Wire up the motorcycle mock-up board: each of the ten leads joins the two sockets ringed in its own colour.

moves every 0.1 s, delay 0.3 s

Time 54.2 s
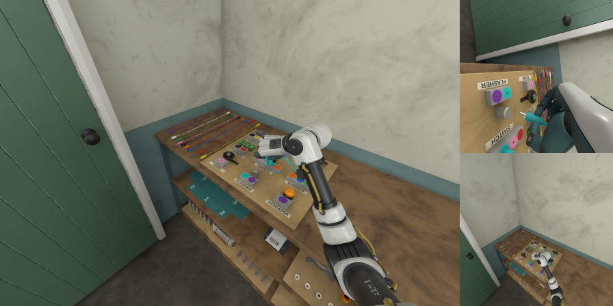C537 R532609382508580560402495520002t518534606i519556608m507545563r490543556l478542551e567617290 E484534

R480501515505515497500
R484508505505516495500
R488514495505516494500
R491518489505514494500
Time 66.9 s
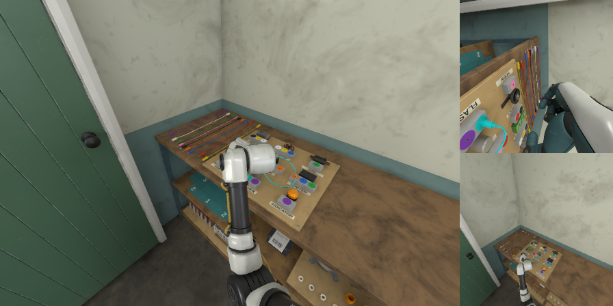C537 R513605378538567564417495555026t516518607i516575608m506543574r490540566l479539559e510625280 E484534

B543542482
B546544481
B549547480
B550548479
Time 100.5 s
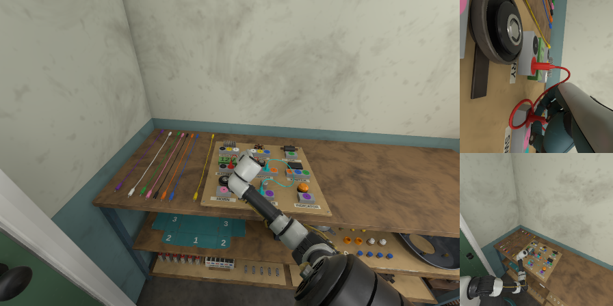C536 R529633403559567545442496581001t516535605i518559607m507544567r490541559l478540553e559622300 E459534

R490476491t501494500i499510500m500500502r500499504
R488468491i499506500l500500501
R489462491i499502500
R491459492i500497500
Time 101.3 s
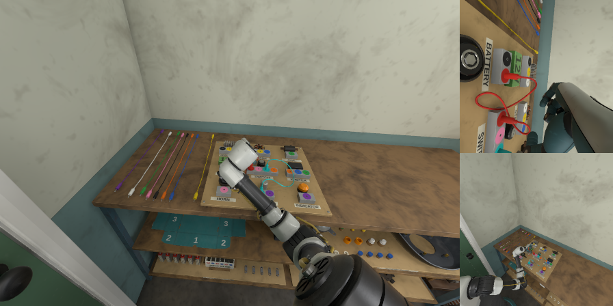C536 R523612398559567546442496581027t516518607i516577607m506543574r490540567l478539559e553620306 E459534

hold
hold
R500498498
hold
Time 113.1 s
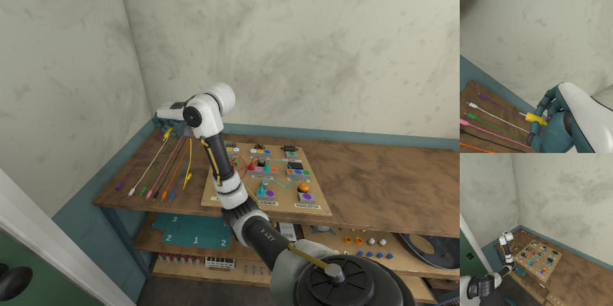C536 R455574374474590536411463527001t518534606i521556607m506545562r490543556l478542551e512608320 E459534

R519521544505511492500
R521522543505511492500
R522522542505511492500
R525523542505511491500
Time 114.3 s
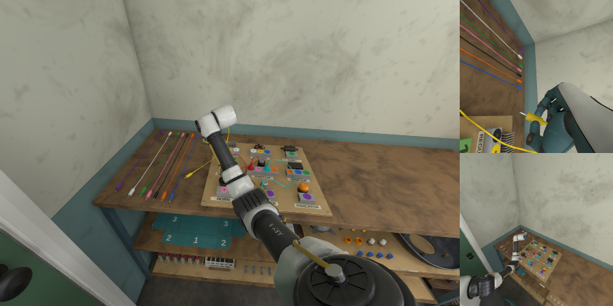C536 R488605429529579554422486561001t518535606i519556607m506545562r490543556l478542551e518604323 E459534

R534522523505506489500
R524523515504504492500
R510525505
R501522499t501512494i502489493
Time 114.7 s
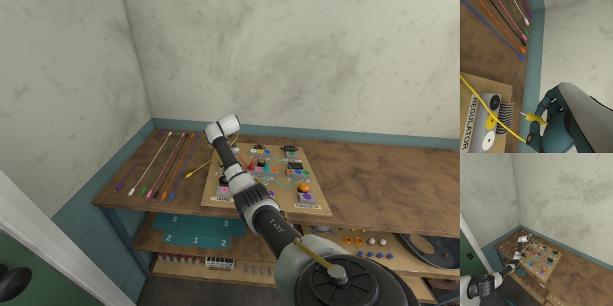C536 R506616443549568555428496569001t518535606i519556607m506545562r490543556l478542551e519601326 E459534

R499516498t501508496i502492496
R499508498t501505498i499495497
Ri497494497
Ri499494497
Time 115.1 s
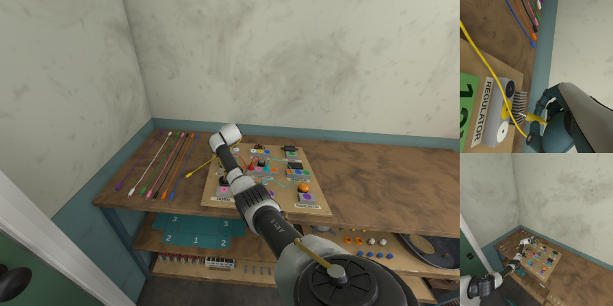C536 R507625444550567555428496570001t518534606i522556607m506545562r490543556l478542551e519602325 E459534

hold
hold
hold
R504498492
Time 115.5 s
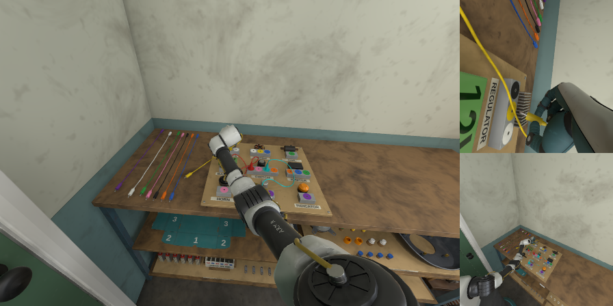C536 R507626444550567555428496570002t519534606i519556608m506545562r490543556l478542551e519602325 E459534

R507498487
R506502489
R502504495
R500505498
R499502500
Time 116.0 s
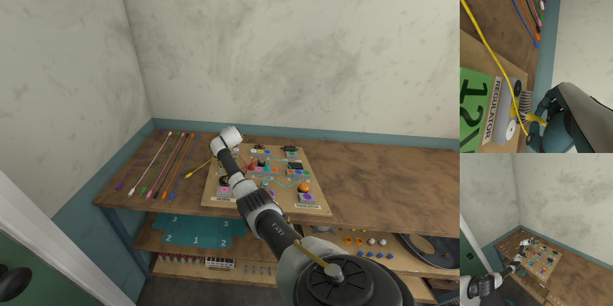C536 R509627441550567555428496570002t519534606i519556608m506545562r490543556l478542551e522606322 E459534

R497500503
R495497505
R493497506
R492498507
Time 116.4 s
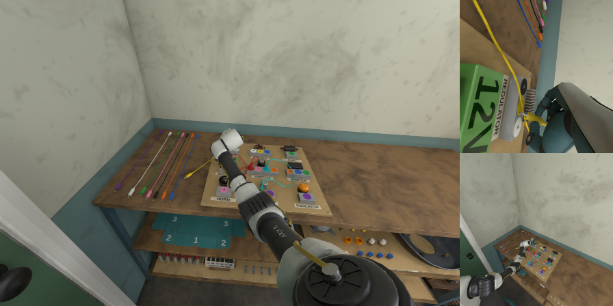C536 R508629441550567555428496570002t519534606i519556608m506545562r490543556l478542551e522606323 E459534

R492498507
R493497506
R493497506
R493498507
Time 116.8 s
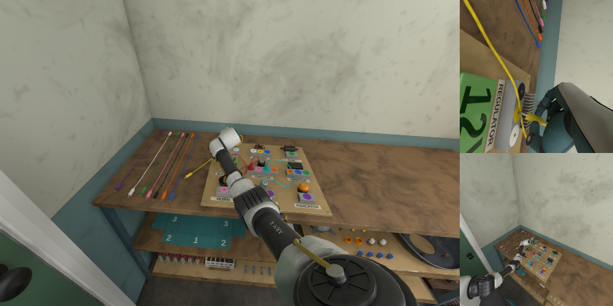C536 R505629444550567555428496570002t519534606i519556608m506545562r490543556l478542551e517601325 E459534

R492498507
R493496505
R496492502
R500487498
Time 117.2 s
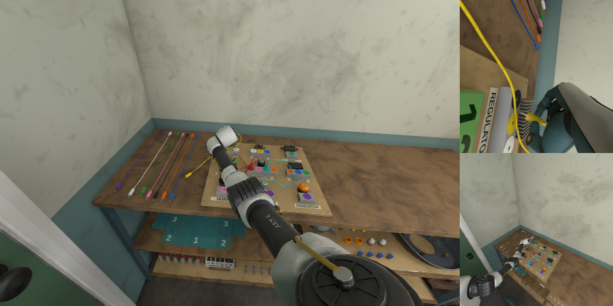C536 R503629448550567555428496570002t519534606i519556608m506545562r490543556l478542551e511593328 E459534

R506485492
R511488486
R514496484
R513503485
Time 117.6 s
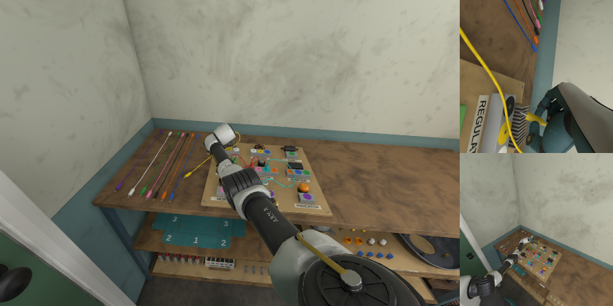C536 R501626449550567555428496570002t519534606i519556608m506545562r490543556l478542551e512593328 E459534

R509504490
hold
hold
hold
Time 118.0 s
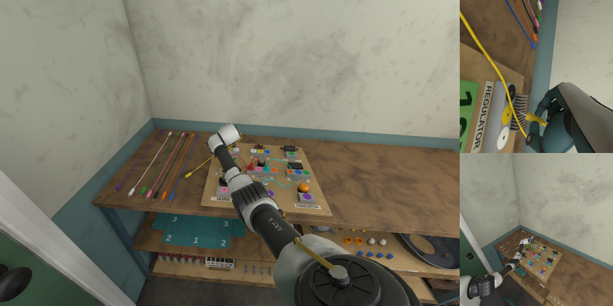C536 R507626444550567555428496570002t519534606i519556608m506545562r490543556l478542551e519602325 E459534

R500503500
R502507501
R501507500
R500504499500500500500
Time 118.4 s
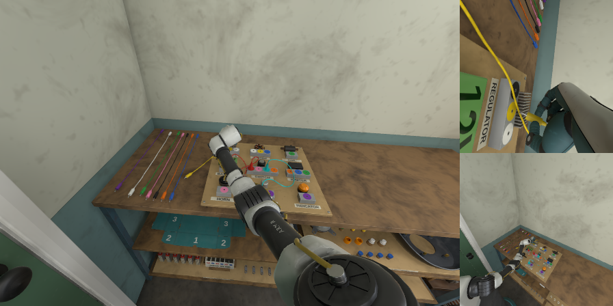C536 R507626444550567555428496570002t519534606i519556608m506545562r490543556l478542551e519602325 E459534

R499502498
hold
R499500496t500507496
R499500495t501508496i502492496
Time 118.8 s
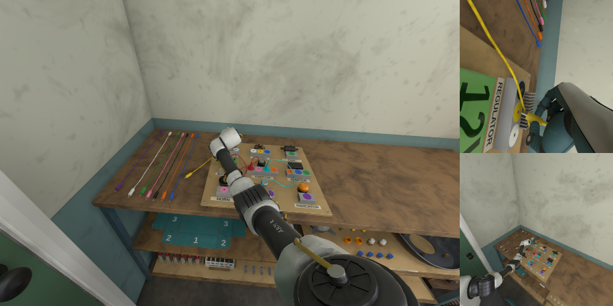C536 R507629445550567555428496570002t518534606i519556608m506545562r490543556l478542551e518602325 E459534

R499500494t501510495i502491495
R499501494t501511494i502489494
R499501494t502512494i502488493
R499498495t501511494i502489494
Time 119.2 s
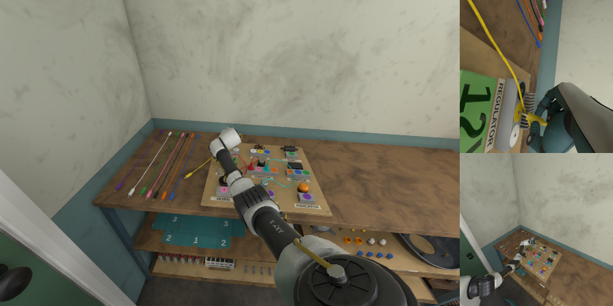C536 R507629444550567555428496570002t518534606i519556608m506545562r490543556l478542551e519603324 E459534

R497499494t501506497i502493497
R495499494t501508496i502492495
R494501494t501509496i501490494
R495501494t501510495i501488493
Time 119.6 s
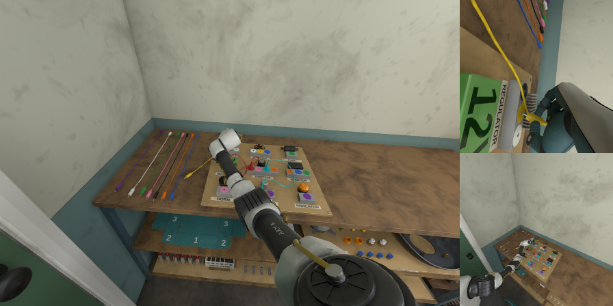C536 R506630442550567555428496570001t518535606i519557608m506545562r490543556l478542551e519605323 E459534

R497501495t502512494i502487492
Rt502514493i503486491
R499500498
Ri503485491
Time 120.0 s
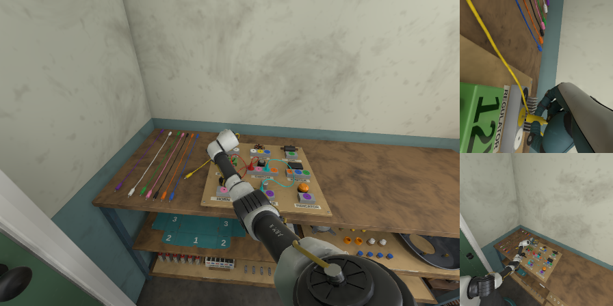C536 R504630441550567555428496570002t517535606i519557608m506545562r490543556l478542551e518606322 E459534

Rt503517491i504483489
R500500498t504525483i506476481m500500501r500500501
R501501498t505527480i507474478
R501504498r499501500
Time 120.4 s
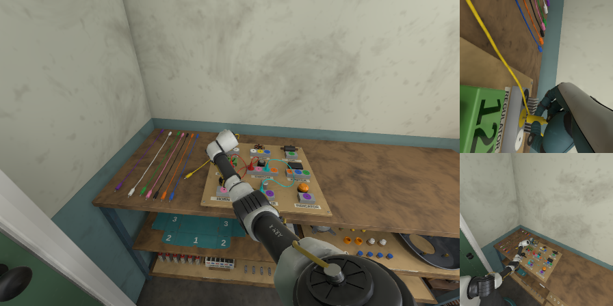C536 R504630441550567555428496570001t517535606i518557608m506545562r490543556l478542551e518606322 E459534

R501507498t505527480i507473478
R501510498m500500499
R501511498
R502513498
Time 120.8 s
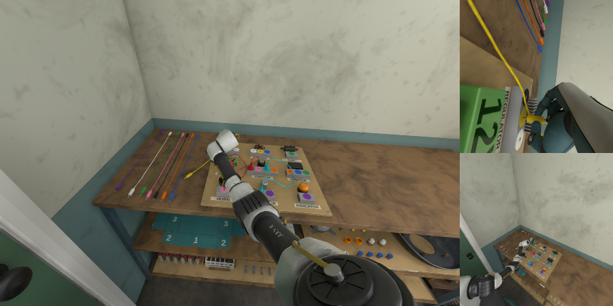C536 R504631441550567555428496570001t517536606i518557609m506545563r490543556l478542551e518606322 E459534

R502515498
R500512499
R499513499
R499514498
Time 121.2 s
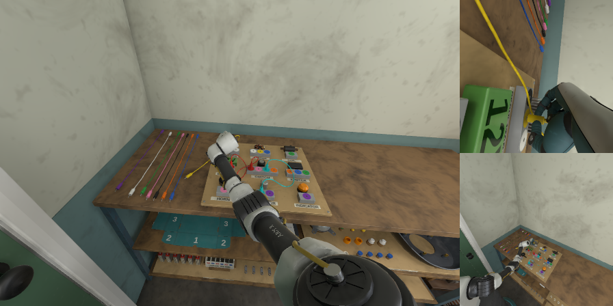C536 R504633442550566556428495570000t516536605i518558609m507545562r489543556l478542551e518606323 E459534

R500515497
hold
R500515498
hold
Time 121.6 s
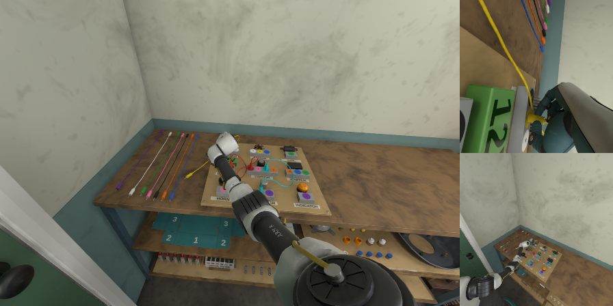C536 R504633442549566556428494569000t515536605i518558609m507545562r489543556l478542551e518606323 E459534

hold
R499507499
R499501499
R499496499
R499494498
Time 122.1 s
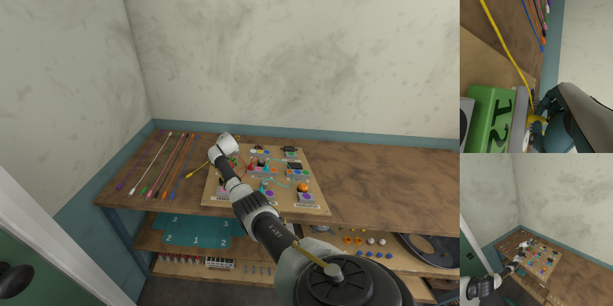C536 R504633442549566556428495570000t515536605i518558609m507545562r489543556l478542551e518606324 E459534

R499496498
R499500498t506527480i507472476
hold
hold
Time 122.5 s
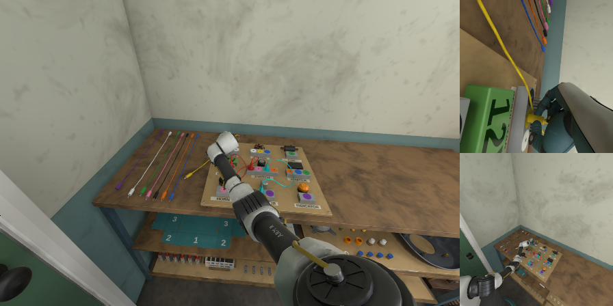C536 R504633441550567555428496570000t516536606i518558609m507545562r489543556l478542551e518606322 E459534

Ri507472477
Rt505521488i506478483m500499502r500499501l500500501
R499499498t502503497i501496494m500498507r501498503l500500503
R498497497t499486501i498514498m500500508r501496506l500499505
R496492494t500483501i498518499m500501507r500498508l501498506
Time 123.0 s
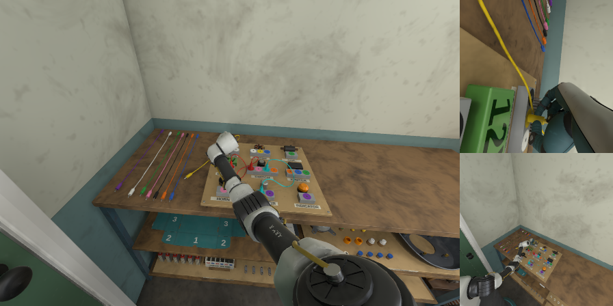C536 R504633441550567555428496570000t516536606i518558609m507545563r489543556l478542551e518606322 E459534

R493485491t500485501i498518501m500500506r500500507l501498505
R492475489i499507500
R491468488i500501500
R491461489l500500501
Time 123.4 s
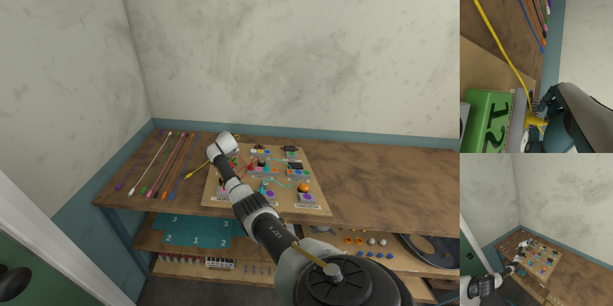C536 R503630439550567555428496570024t516521607i516574608m507544572r490540565l479540558e518607321 E459534

R493459491
R495458493
R497462495
R499476497
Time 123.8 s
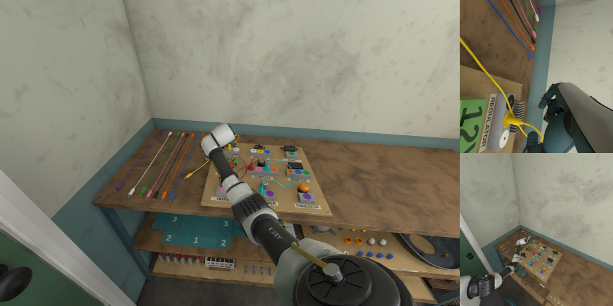C536 R499616435550567555428496570026t516519606i516575607m507544574r490541566l479539560e517607321 E459534

R500490498
hold
hold
R490501495495499506500t501505500i501495500
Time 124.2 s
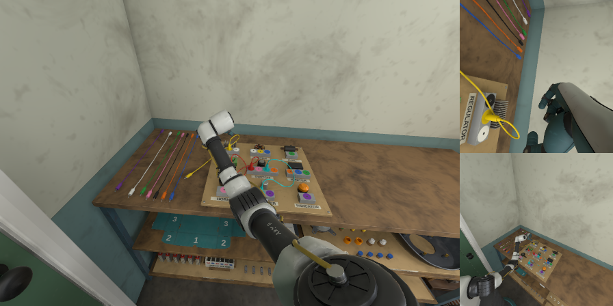C536 R498606434550567555428496570026t516519606i516575607m507544574r490541566l478539560e516604323 E459534

R481503491490498512500
R477503488487498514500i500495500
R477503487487498513500i500495500
R477503487487497513500
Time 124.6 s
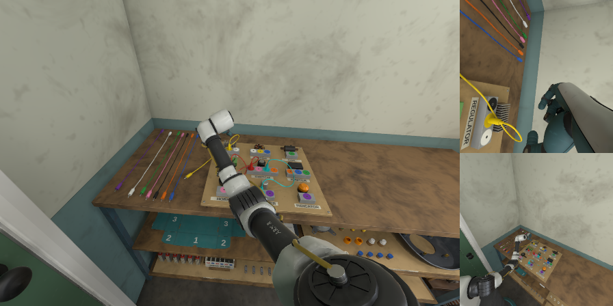C536 R494607432543575551428495569021t517522606i517572607m507544574r490541566l478539560e515602324 E459534

R477503486487497514500t500502500
R478504485487497513500t500503500
R479505484487497513500t500500499i500499500
R479507483486497513500t500505498i501493498m500500498r500500498l500500498
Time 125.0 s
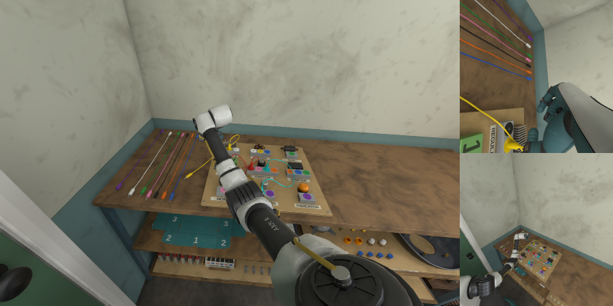C536 R484610427525590536426494567016t517524606i517567607m507544574r490541566l478539560e513599326 E459534

R480509483485497512500t500501499i500498499m500500499r500500499l501500500
R481512482485496511500t501506499i501495498m500500498r500500498l501500498
R482515480486496511500t500499501i499504501m500500501r500500501l500500501
R484521479485497511500
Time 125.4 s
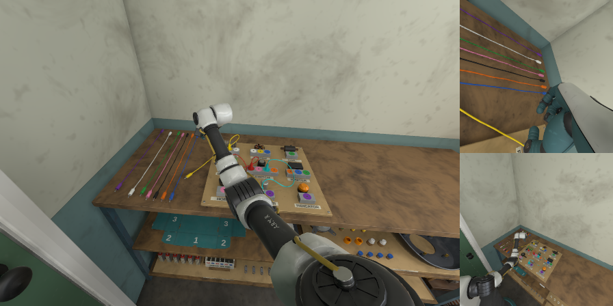C536 R474614420507598517424494565010t517528605i518563606m507543573r490541565l479539559e512597327 E459534

R485524478484498510500
R487526477484498510500
R488528475485497510500
R490527475485498509500
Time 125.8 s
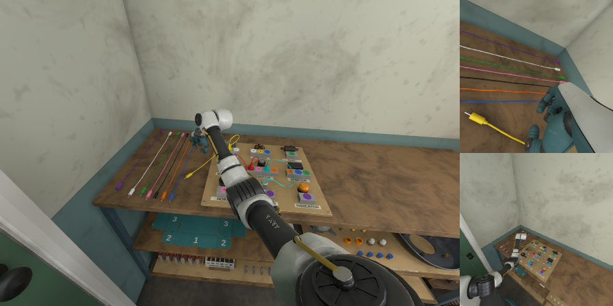C536 R465625409489599491422497563013t517527606i517566607m507543574r490541566l478539560e513598326 E459534

R492523477486498508500
R495513486492499505500
hold
hold
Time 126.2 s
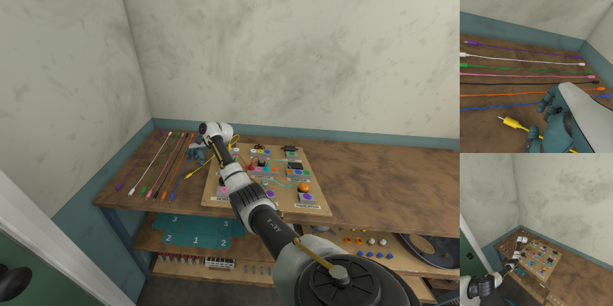C536 R461635400479594472420500561013t517527606i517567607m507543574r490541566l478539560e516601325 E459534

R500498498500500500500
R499499497
R494504490
R489509484500499500500
R491514487
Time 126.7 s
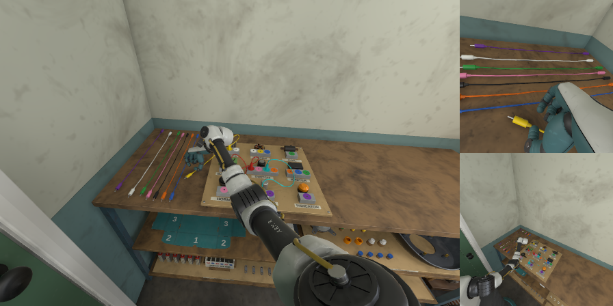C536 R460637399477593470420500560013t517527606i517567607m507543574r490541566l478539560e516602324 E459534

R497515494
R501514498
R501510499
R500504499
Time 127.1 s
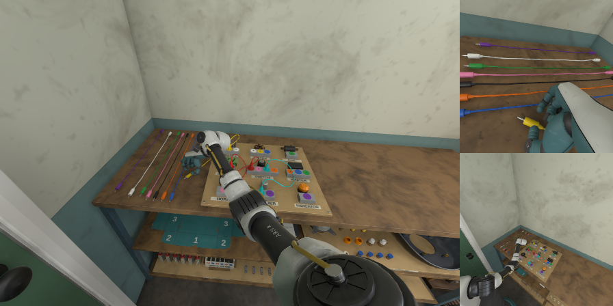C536 R457642395477593470420500560013t517527606i517567607m507543574r490541566l478539560e516606322 E459534

hold
hold
Rt500504501i501496501
hold
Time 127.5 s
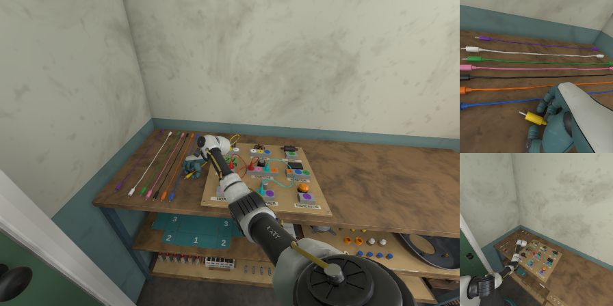C536 R457645395477593470420500560013t518527606i517567607m507543574r490541566l478539560e515606322 E459534

Ri501495500
Rt499503500i500495500
Ri500495500
Rt499499500i500495500
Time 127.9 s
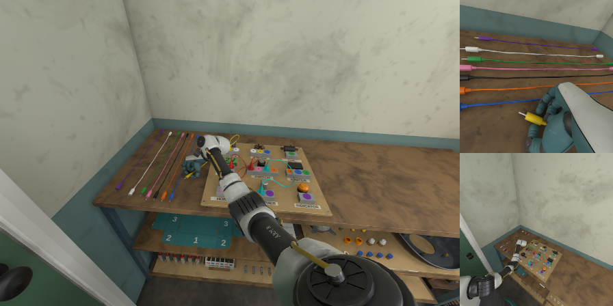C536 R457645395477593470420500560008t518530606i518563608m507543574r490541566l478539560e515606322 E459534

Rt499497500i500495500
Ri500495500
Rt500502500i500499499
Rt501508498i501496497m500500498r500500498l501500498
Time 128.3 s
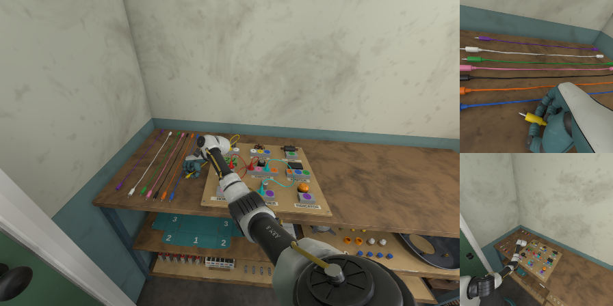C536 R457645395477593470420500560005t518530606i519556608m507543574r490541566l478539560e515606322 E459534

Rt501513495i502491494m500500497r500500497
Rt501513494i502489493m500500497l501500497
R500497498t501513494i503487493m500500497r500500497
R500491498i501487493m500500497r500500497l500500498
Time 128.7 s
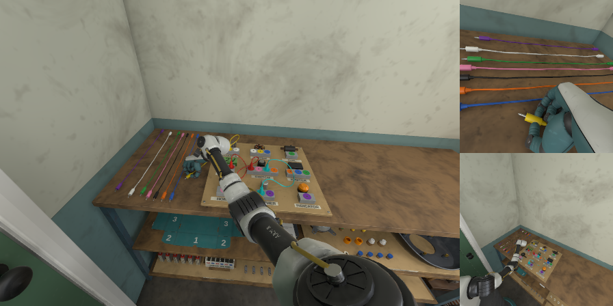C536 R457645395477593470420500560001t518534605i519556607m507544572r490541564l479539558e515606322 E459534

R500482498t501510495i501488494m500500497l500500498
R500471499t500506497i501492497m500500497r500500497l500500498
R505464505502500499500t500504497i501494497m500500497l500501498
R515459515506502497500m500500497r500500497l500501498
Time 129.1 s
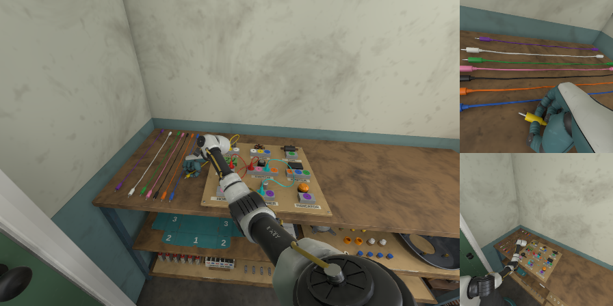C536 R457642395477593470420500560000t518534606i519555607m507544568r491540561l479539555e516606321 E459534

R523457523509503495500m500500497l500501498
R527456525511504494500m500501498r499501498l500501498
R530459524512505494500
R533464524513505493500
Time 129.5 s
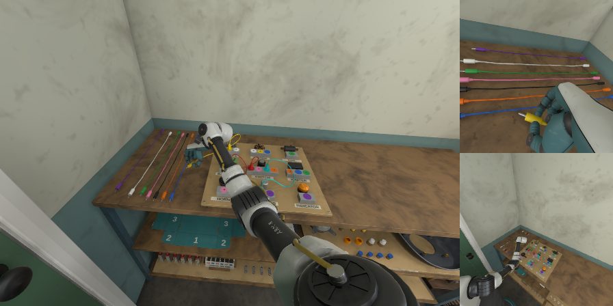C536 R463627401481595478421498562001t518534606i519556608m507544565r491540558l479540553e518601325 E459534

R538471524513506492500m500501499r500501499l500501499
R542478524513506490500
R545484524514507489500
R546489523514507488500
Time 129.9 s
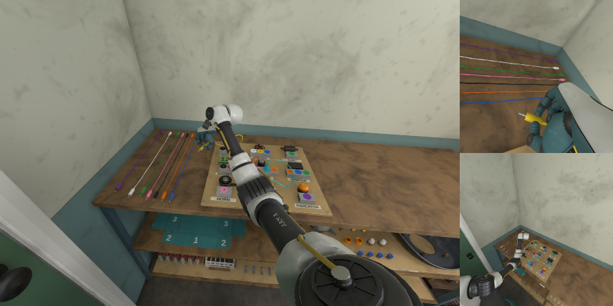C536 R477612413489599496426495567002t518534606i519556608m507545563r490541557l478541551e522596329 E459534

R547493521514507487500t500505497i501492496r500501500
R547495520513507487500
R548497519513506487500i501493496
R548499517513506486500
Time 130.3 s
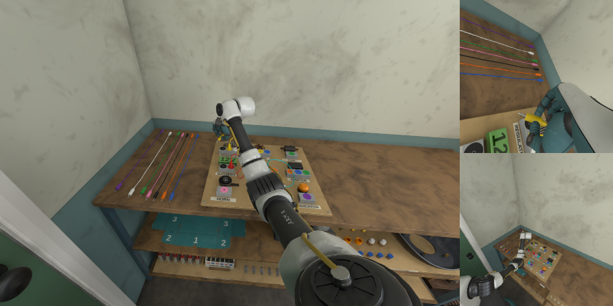C536 R500608425510598519433493574002t518534606i518556608m507545563r490542556l478542551e529595330 E459534

R548501515512506485500
R547503514512506485500
R547506513512505485500
R546512510510504484500
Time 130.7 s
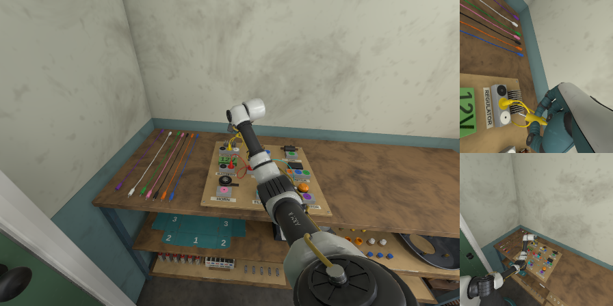C536 R519608433529590532437492578002t518534606i519556608m507545563r490543556l478542551e537597329 E459534

R545515508509504484500
R543519506509503484500
R531521503506502488500
R515525500503501494500
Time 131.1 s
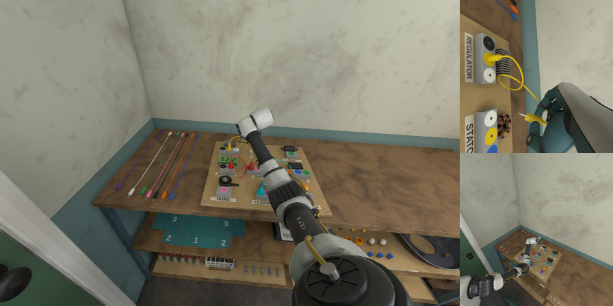C536 R540612439550576542441495581002t518534606i519556608m507545563r490543556l478542551e545600326 E459534

R503523498501500498500
R499517498
R499509498
hold
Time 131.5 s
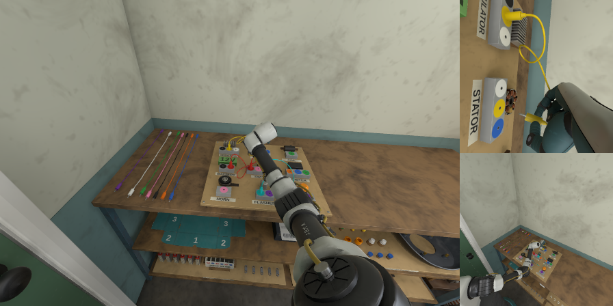C536 R548623440559567545442497581002t518534606i519556608m507545563r490543556l478542551e548604322 E459534

R500499498
hold
hold
R499502499501500500500
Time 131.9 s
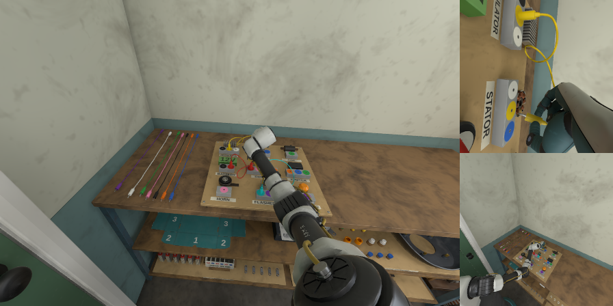C536 R548626440559567545442497581002t518534606i519556608m507545563r490543556l478542551e548605322 E459534

R498506500
R498507499
R499504498
R499502497
hold
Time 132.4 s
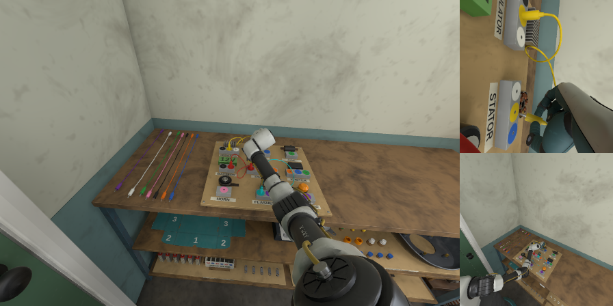C536 R548629440559567545442496581002t518534606i519556608m507545563r490543556l478542551e547606322 E459534

R499498497
R499498496
R499498496
R499498496
